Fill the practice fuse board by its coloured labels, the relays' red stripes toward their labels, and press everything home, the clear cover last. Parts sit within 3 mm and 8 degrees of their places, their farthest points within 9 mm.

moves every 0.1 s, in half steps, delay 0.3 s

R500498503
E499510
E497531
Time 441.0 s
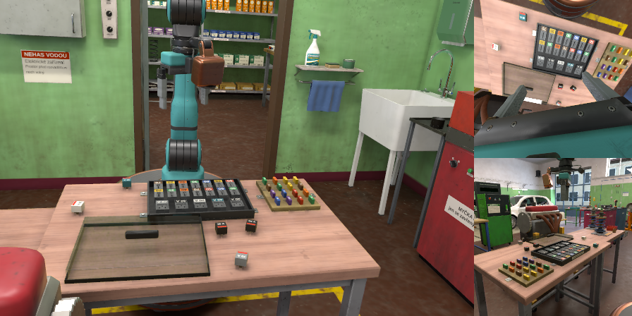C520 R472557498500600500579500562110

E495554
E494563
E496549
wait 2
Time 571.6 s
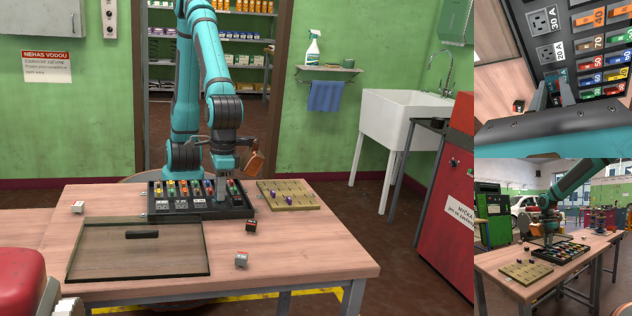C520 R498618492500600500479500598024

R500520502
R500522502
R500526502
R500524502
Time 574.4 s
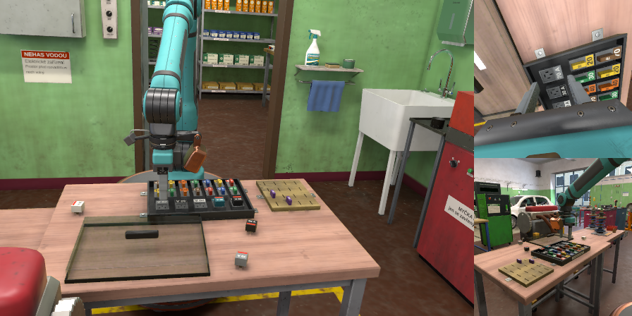C520 R455614486501600500487500599056

R353496482500510502500
R353496483500508502500
R361498485500508502500
R373500486500506502500
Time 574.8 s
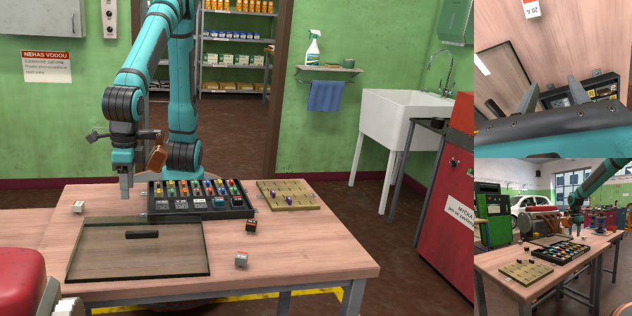C520 R432614483501600500492500600056

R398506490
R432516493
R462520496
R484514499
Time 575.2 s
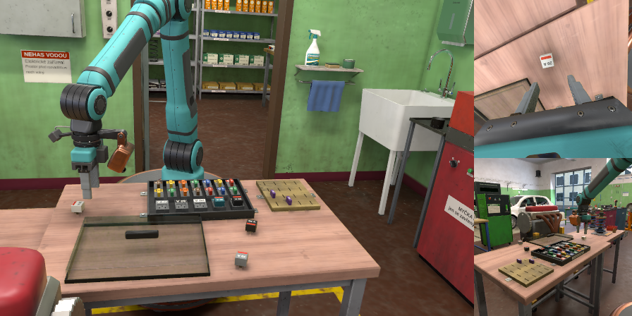C520 R412614481501600500496500600056

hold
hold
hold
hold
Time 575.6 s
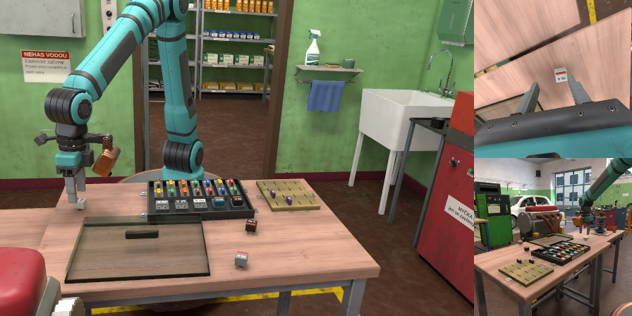C520 R407617480501600500496500600056

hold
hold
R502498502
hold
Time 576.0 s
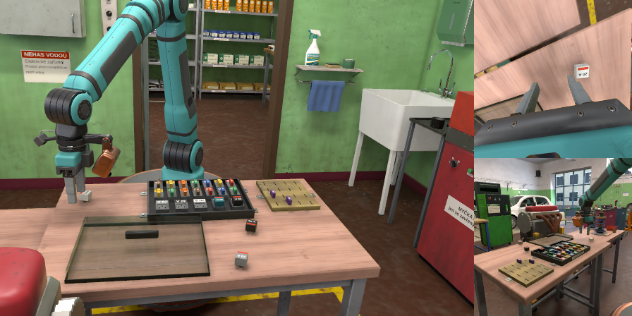C520 R407617480500600500496500600056

hold
R499498520500504500500
R498498540500508500500
R498496566500512500500
R496496580500514500500
R497496578500512500500
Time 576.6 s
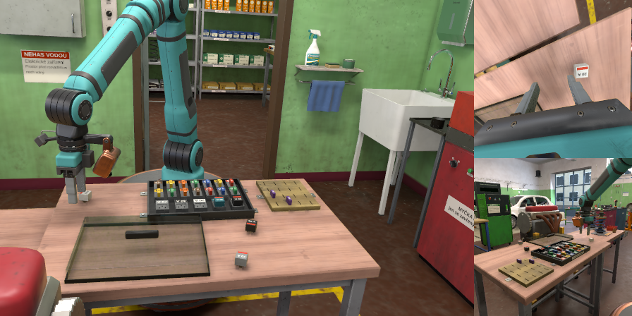C520 R407617482500600500498500600056

R497498562500512500500
R499498538
R499498520
hold
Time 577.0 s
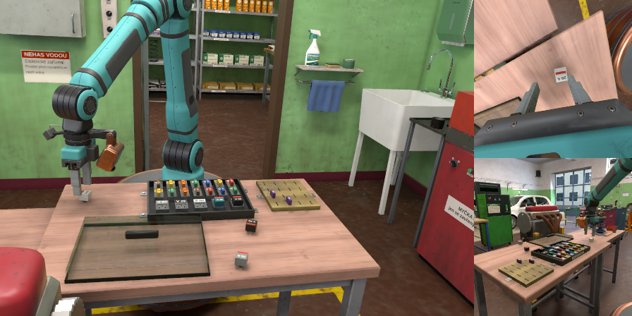C520 R407617494500600500505500600056

hold
hold
R500508504500500500484
R500518506
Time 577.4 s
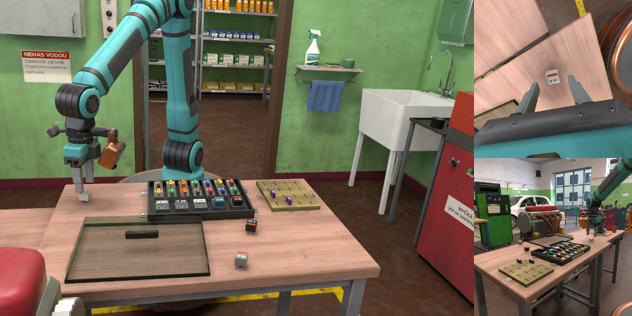C520 R406617496500600500506500600056

R499530508
R498532506
R500528504
R500520502
R500510502
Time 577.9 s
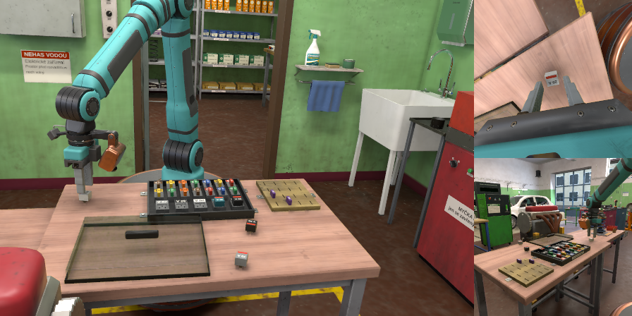C520 R406620496500600500506500600040

R500504502
hold
R500498502500502502460
hold
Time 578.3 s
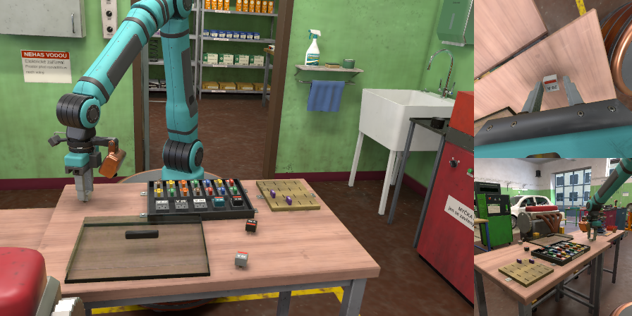C520 R406624497500600500506500600040

hold
R500498502498500500500
hold
hold
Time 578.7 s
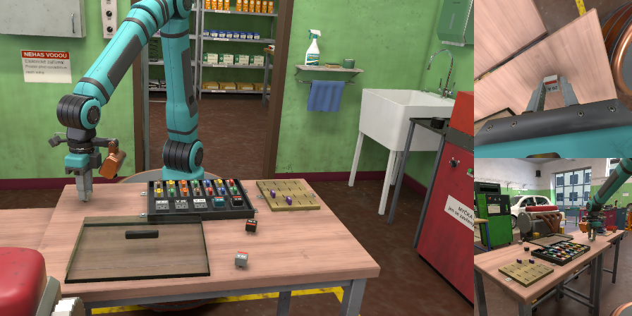C520 R406624497500600500507500600024

hold
R512486501
R528476500500504500500
R562470496500516500500
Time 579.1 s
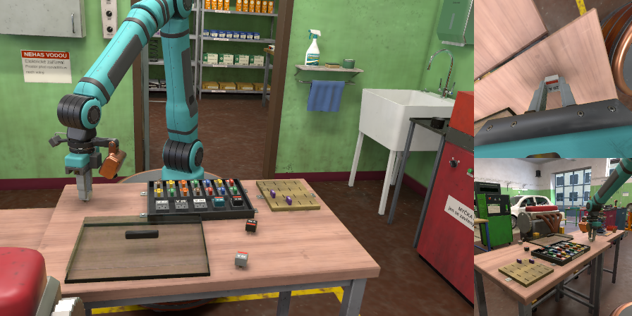C520 R406624497500600500507500600024

R596472493500530500500
R622478490500548498500
R636480491500562498500
R641482491500572498500
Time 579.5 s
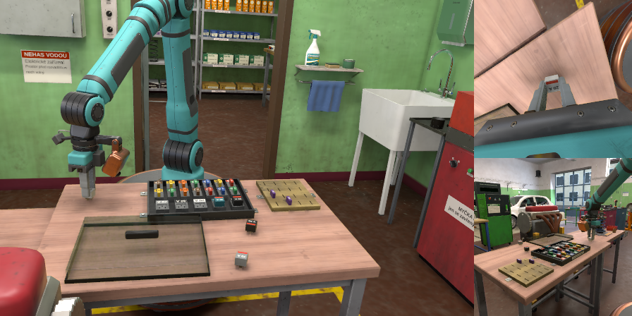C520 R412621496499600500511500599024

R643482490499576498500
R643484490499578498500
R645486489499578498500
R644486490499580498500
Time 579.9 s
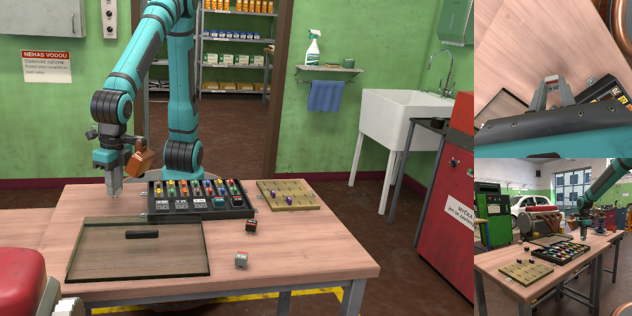C520 R433618494499600500543500590024

R645486490499580498500
R643484490500578497500
R642486490500574497500
R632488492499562497500
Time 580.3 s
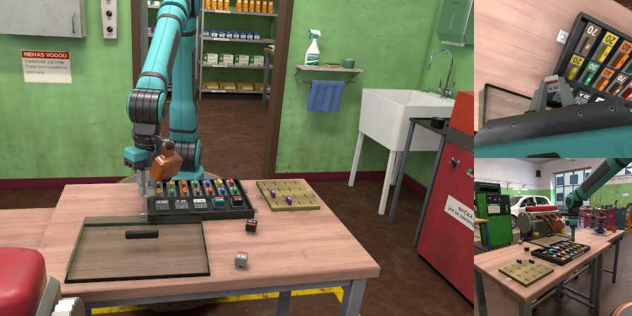C520 R455616492499600500577501564024

R618494492499548497500
R584506496501530498500
R551516498501516498500
R523516499
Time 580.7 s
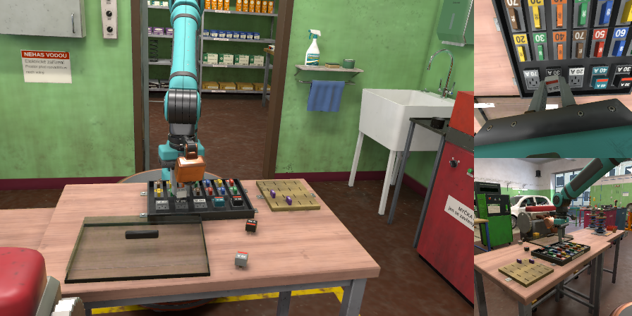C520 R477615490500600500595500530024

hold
hold
hold
hold
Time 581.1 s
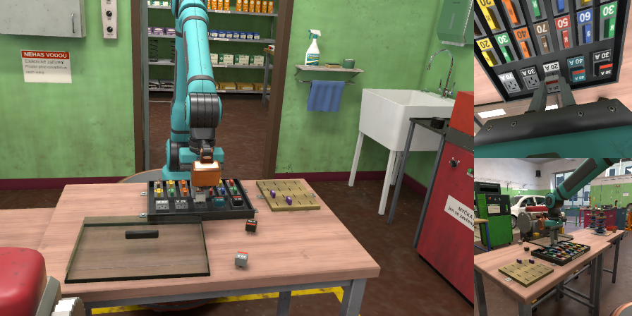C520 R485617490500600500598500520024

R500504502
R500510502
R500514502
R500516502
R500516502
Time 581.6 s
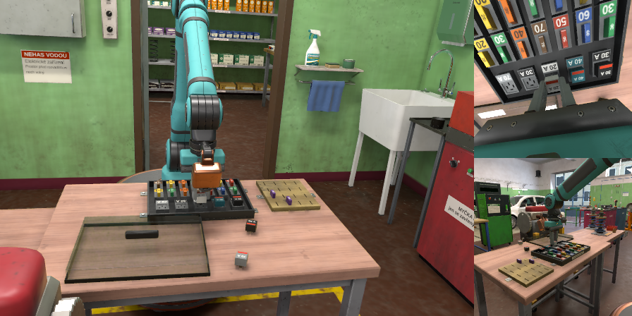C520 R486618490501600500598499520024

R500518502
R500518502
R502522502
R502524502
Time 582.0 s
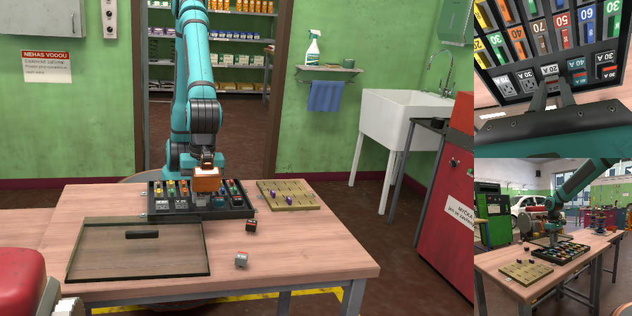C520 R486620490501600500598499520024

R502520502
R500510502
R500500502
R500496502
hold
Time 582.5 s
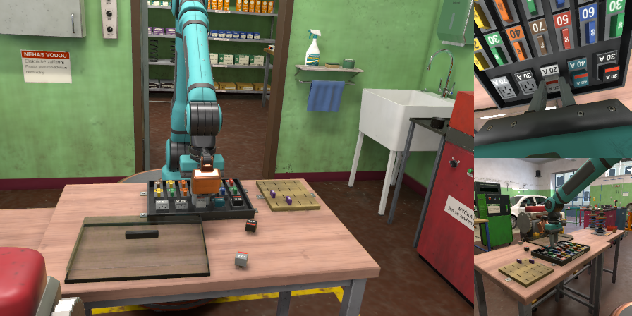C520 R486621490501600500598499520024

hold
hold
R502496502500500500515
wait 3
R500494502
R500480502
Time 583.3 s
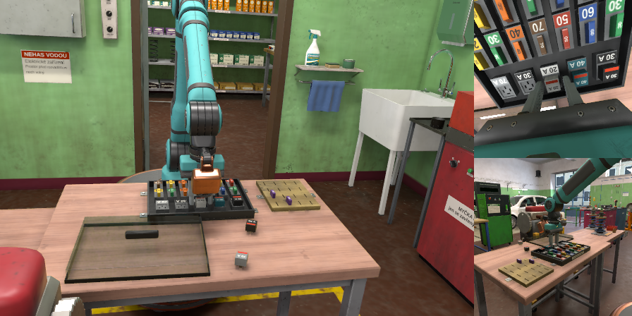C520 R486621490501600500598499520039

R504464499500498500500
R526456485500484500500
R550458468500464500517
R572468453500438502500
R582480444498418501500
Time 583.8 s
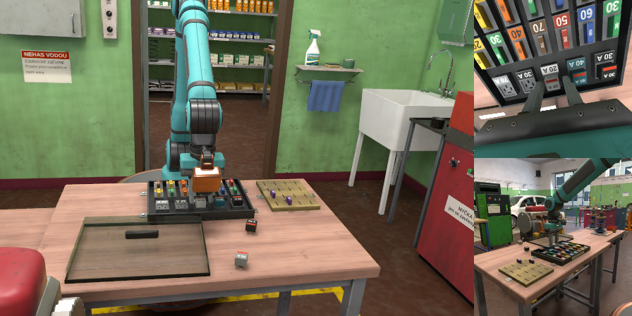C520 R486618489501600501598499521039

R590488442498406499500
R591494442498400499500
R590496441500400500500
R589498443500402500500
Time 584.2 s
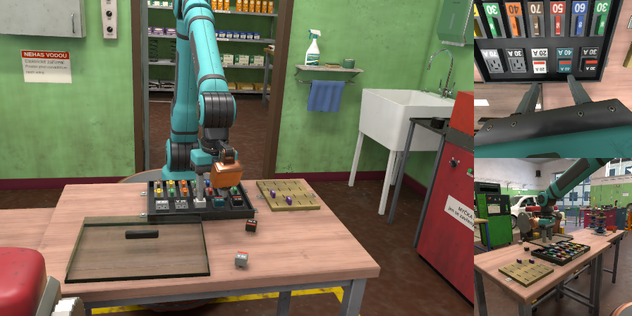C520 R497614482500600500585500552056

R579502449500412500500
R569506456499428498500
R548514470499452498500
R528520482
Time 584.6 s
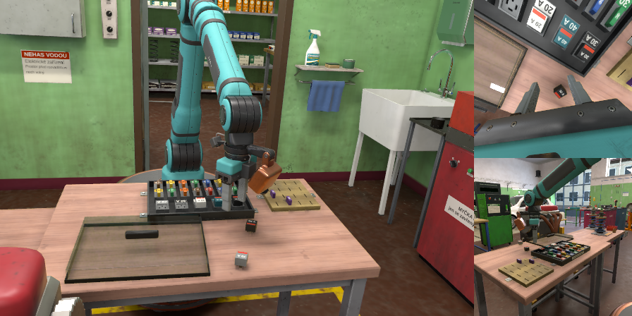C520 R511613472499600500546500589056

R513518495
hold
hold
hold
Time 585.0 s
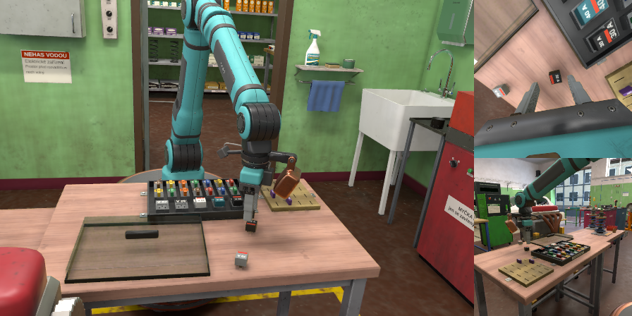C520 R518616467500600500521500598056

hold
R502508508500500500484
R505520513
R505530513
R504534509
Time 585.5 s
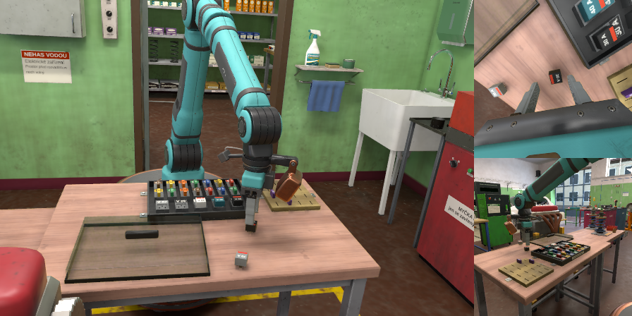C520 R519617467500600500520500598056

R501528506
R500520502
R500510502
hold
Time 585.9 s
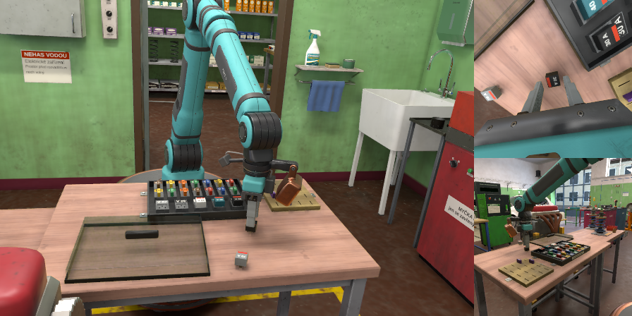C520 R519622469500600500520500598040

hold
R498498502498500500460
hold
hold
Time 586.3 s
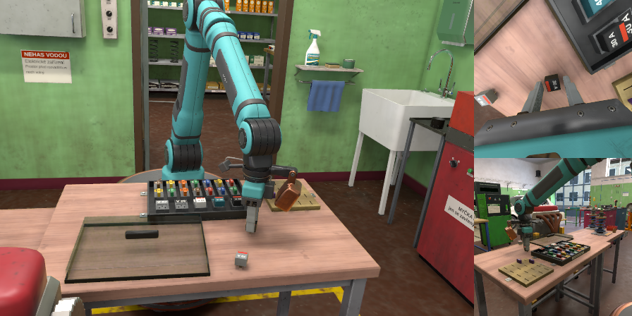C520 R519624469500600500520500598040

hold
hold
hold
R500478502
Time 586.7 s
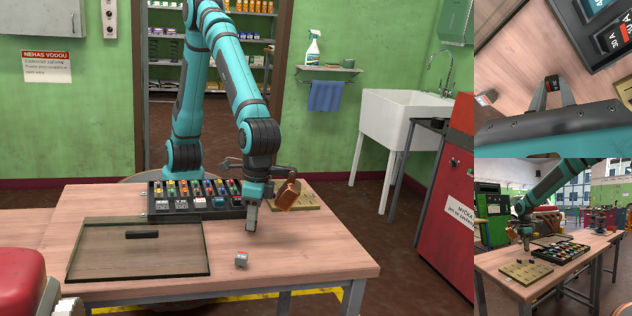C520 R519624469500600499520501598024

R498460502500502500500
R493446506500510500500
R484444510500520500500
R470450513500538500500
R459458519500558500500
R450468522500578500500
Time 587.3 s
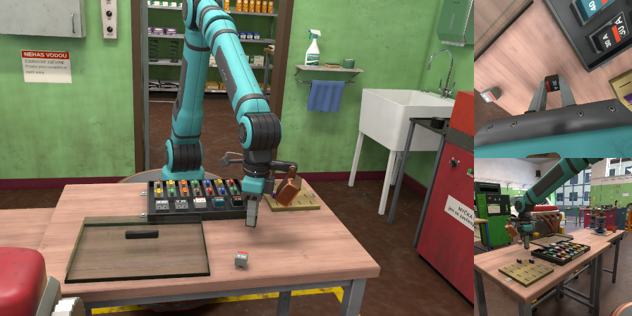C520 R519619469500600499523500597024

R445476524500594500500
R441484525500604500500
R440488526500608500500
R440492527500608500500
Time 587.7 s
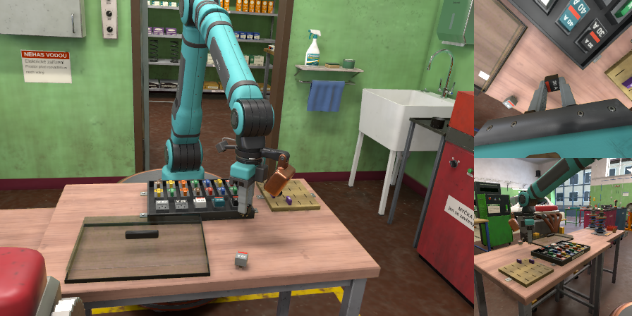C520 R512613472500600500553500585024

R439494527500610500500
R440496526500610500500
R440498525502610501500
R440496527500610500500
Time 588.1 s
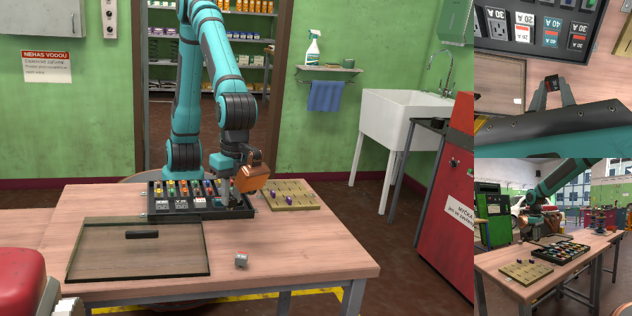C520 R503611475500600500591500541024

R439498527500610502500
R439498527500610502500
R441498526501610502500
R441500526500610500500
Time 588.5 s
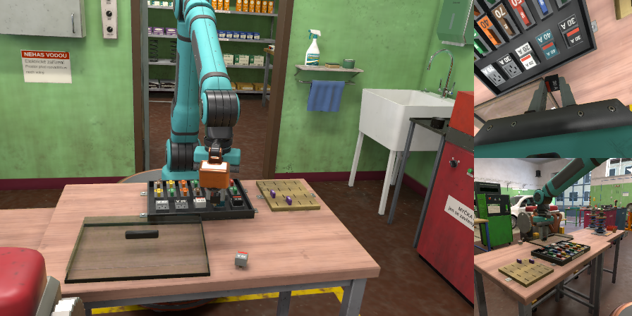C520 R493611479501600500598499482024

R442502525500608500500
R446504523500600500500
R449506520500590500500
R458508518500570500500
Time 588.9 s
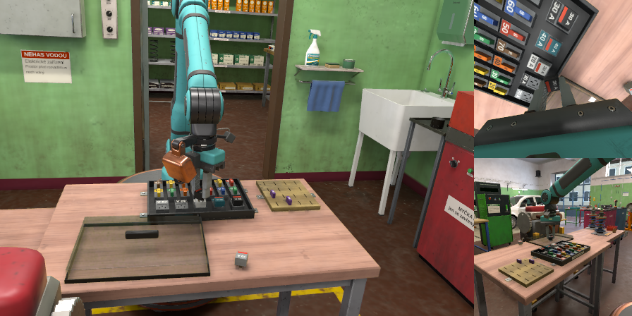C520 R484612483500600500570500429024

R464514516500552500500
R476522513499530502500
R487526509
R495522505
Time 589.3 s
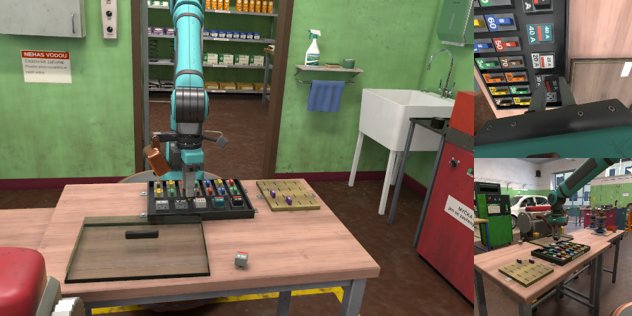C520 R476613486501600500530499404024

hold
hold
hold
hold
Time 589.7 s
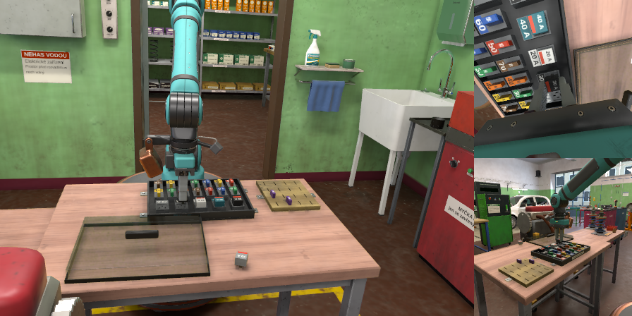C520 R473617487500600500520500402024

R498504502
R498510502
R498514502
R498516502
R500516502
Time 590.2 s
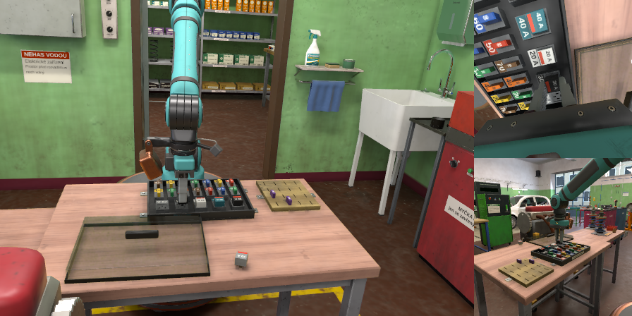C520 R473618487500600500521500402024

R500516502
R500520502
R500522502
R500526502
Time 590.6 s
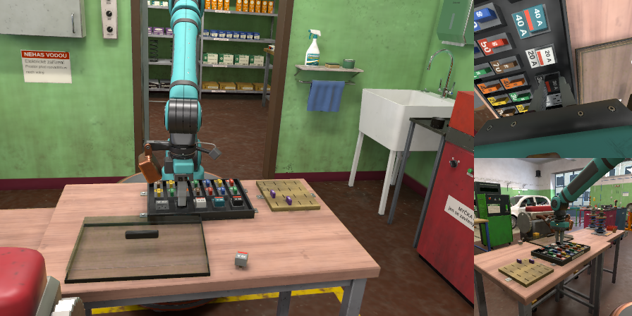C520 R473620487500600499521499402024

R500522502
R500510502
R500500502
R500498502
hold
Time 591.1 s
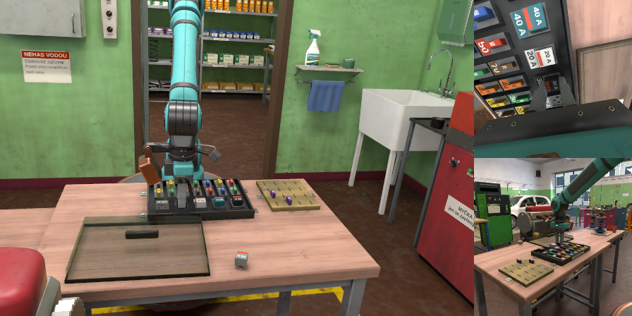C520 R473621487500600500521500402024

hold
hold
R500496502500500500515
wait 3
R502486502
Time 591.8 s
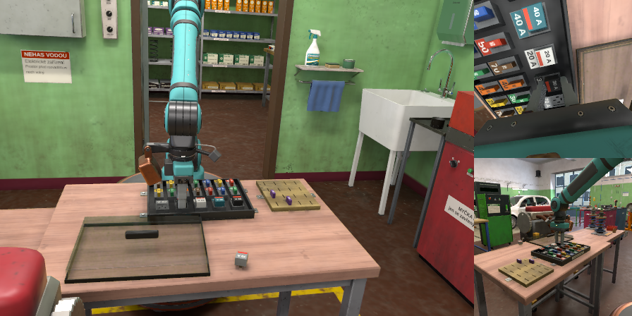C520 R473621487500600500521500402039

R502468500
R516450483500504500500
R537442451500508500500
R560450418500512500517
R575466394500518500500
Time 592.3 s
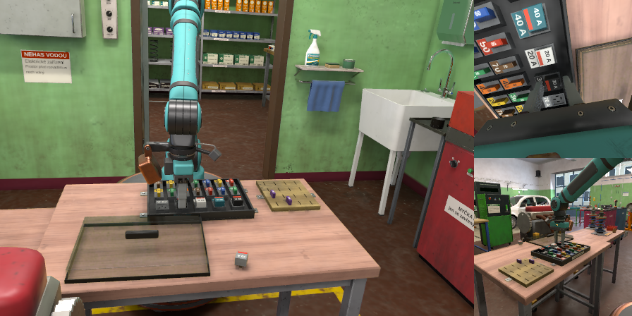C520 R473619487500600500520500402039

R583482385500522500500
R585490381498526500500
R586496381498526498500
R588496381498526498500
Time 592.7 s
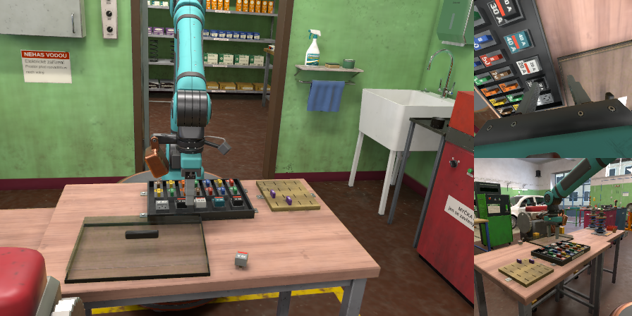C520 R482612474500600500513500401056

R587498380500526498500
R587500379500526500500
R583506384500524500500
R577512395498520500500
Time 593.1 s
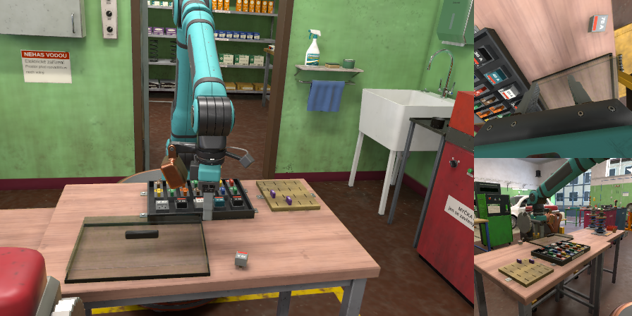C520 R496611455500600500499500400056

R560520418498516498500
R540528449
R519528475
hold
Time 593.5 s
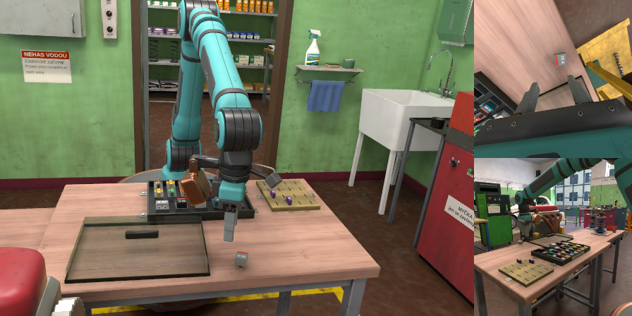C520 R508613436499600500486500401056

R502508500
hold
hold
hold
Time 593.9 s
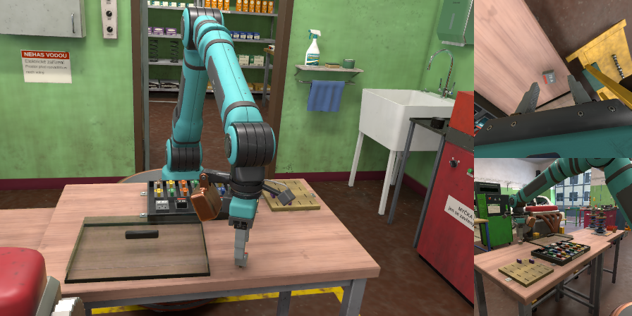C520 R512617431500600500483500401056

R502508510500500500484
R503518518
R503528518
R502530512
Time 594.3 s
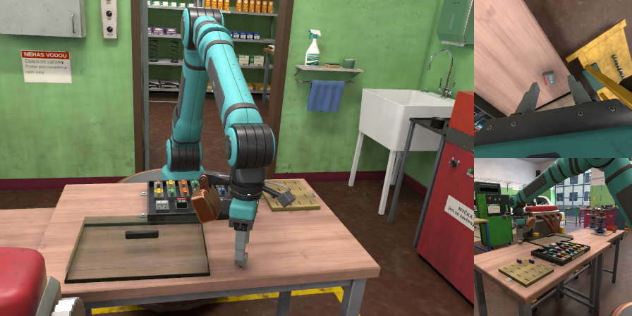C520 R512617431500600500483500401050

R501528506
R501522504
hold
R500502502
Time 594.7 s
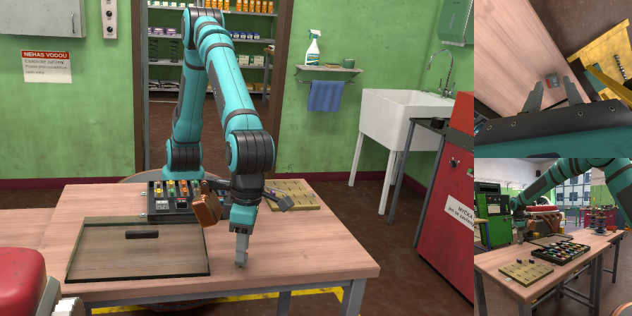C520 R513622433500600500483500401040

hold
R500498502500500502460
hold
hold
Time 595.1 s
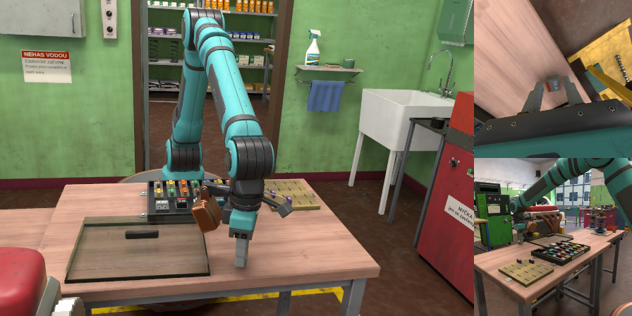C520 R513624433500600500483500401040

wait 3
R498480502
R493462507
R472448529500496498500
R448446553500492498500
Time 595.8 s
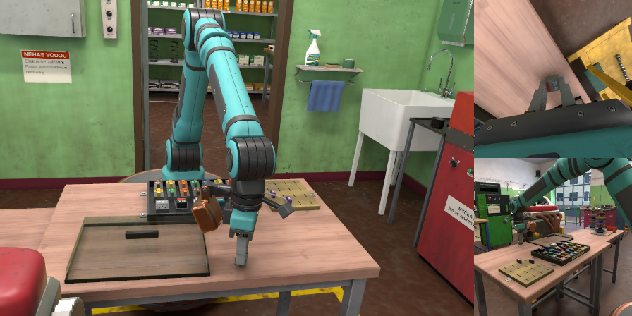C520 R513624434500600500483500401024

R426456577500488500500
R413470590500482500500
R406482596500480502500
R402490597500478500500
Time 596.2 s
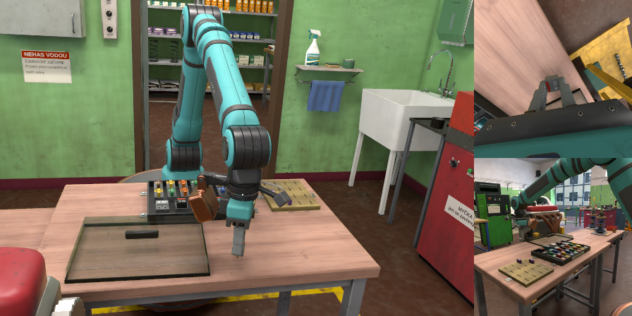C520 R508617438500600500486500401024

R402492598500478500500
R401494599500476500500
R402494600500476502500
R403494601500476502500
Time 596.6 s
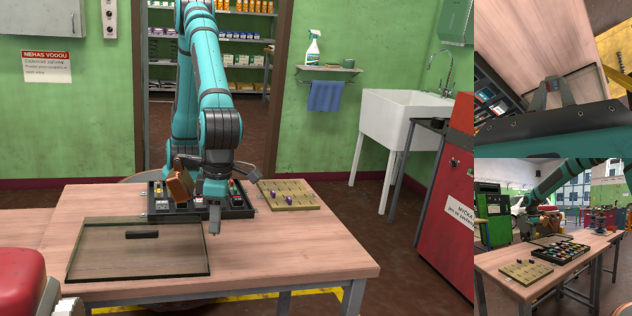C520 R493615453501600500496500400024

R403494600500478502500
R404496597500480502500
R412498589500482502500
R424502578500486500500
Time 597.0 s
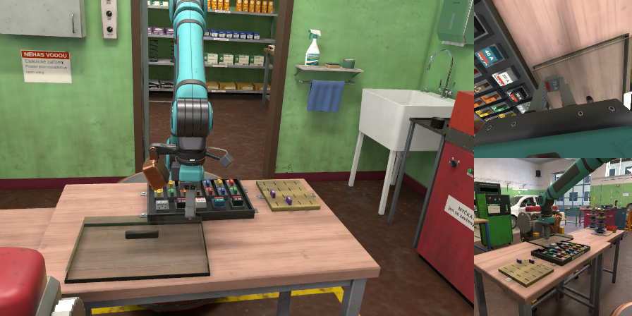C520 R477614468501600500510500400024

R446512556
R469520533
R487518516
hold
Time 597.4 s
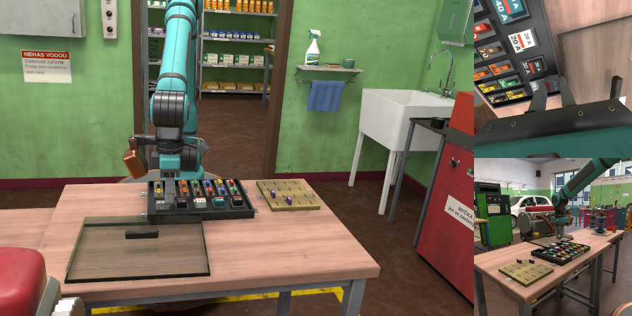C520 R464614482501600499519499402024

hold
hold
hold
R500504502
